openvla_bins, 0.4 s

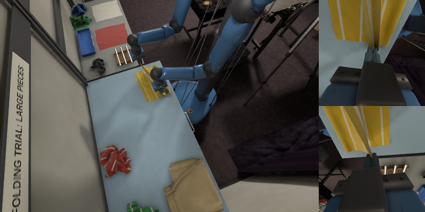R -147 -332 1158, 9 38 92, -91 41 -8, 5. L 15 -107 1084, 14 36 92, 91 -42 2, 4. Base. Camera 1826, -4 -41 -91

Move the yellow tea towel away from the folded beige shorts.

109 149 155 133 137 122 0 116 142 144 131 131 126 0 128 128 128
